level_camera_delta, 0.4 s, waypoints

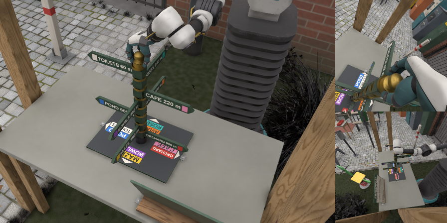R -70 728 917, 0 100 0, -82 0 57, 35, tips 16 22 124, 24 71 125, 6 72 125, -10 42 56, -22 41 51. Base. Camera 1187, 3 73 68, 100 -4 0

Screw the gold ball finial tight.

R502498502500441499510t499494500i500506500m500507501r500499500l501499501 B500500500
